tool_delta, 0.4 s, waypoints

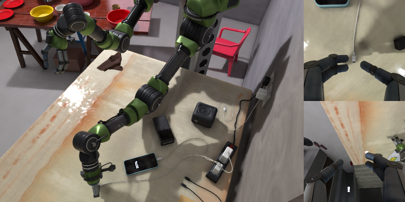R -400 624 668, -30 84 -45, 85 2 -53, 52, tips 0 -35 145, 12 34 146, -12 34 147. L -213 929 300, 0 100 0, 17 0 -98, 24, tips 0 21 130, 12 -20 130, -12 -20 130. Base. Camera 1752, 1 78 62, 100 -1 0

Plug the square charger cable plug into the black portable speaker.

R500500500500500500501t500500500i500500500m500501499 L498498525500500500501t500500500i500500500m500500500 B500500500
